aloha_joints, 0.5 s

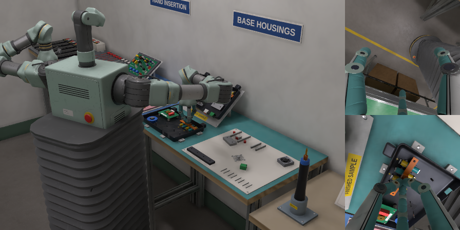R joints 77 38 -86 100 -135 106 54, 498 -190 829, 0 0 -100, -90 43 0, 0, tips 0 -7 148, 7 4 148, -7 5 148. L joints 113 97 -79 138 -128 151 -72, 219 421 1041, 0 0 -100, 56 -83 0, 142, tips 0 82 147, 71 -41 147, -71 -41 147. Torso joints 328. Base. Camera -1076 -988 1711, 78 44 -44, 48 -88 -2
[1.975, 1.688, -1.373, 2.413, -2.228, 2.638, -1.254, 1.00, 0.000, 0.082, 0.147, 0.071, -0.041, 0.147, -0.071, -0.041, 0.147, 1.336, 0.671, -1.499, 1.751, -2.357, 1.854, 0.937, 0.00, 0.000, -0.007, 0.148, 0.007, 0.004, 0.148, -0.007, 0.005, 0.148, 0.328, 0.000, 0.000, 0.000]

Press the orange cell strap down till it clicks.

[1.974, 1.682, -1.377, 2.409, -2.227, 2.634, -1.250, 1.00, 0.000, 0.082, 0.147, 0.071, -0.041, 0.147, -0.071, -0.041, 0.147, 1.306, 0.664, -1.503, 1.726, -2.368, 1.825, 0.935, 0.00, 0.000, -0.001, 0.145, 0.000, -0.001, 0.144, -0.001, 0.001, 0.144, 0.328, 0.000, 0.000, 0.000]
